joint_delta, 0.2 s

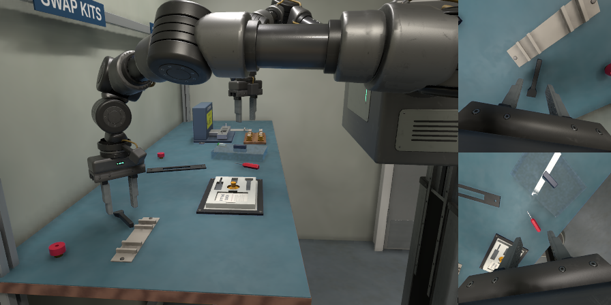R joints 128 44 -121 129 -71 18 -149, 420 -300 172, 0 0 -100, -64 -77 0, 51. L joints 95 2 -118 50 -72 21 -82, 653 131 37, 0 0 -100, 68 74 0, 46. Torso joints 717. Base. Camera 291 741 344, 17 -95 -27, -98 -17 -2

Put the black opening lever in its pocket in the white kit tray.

L492504502505505491507476 B500500500
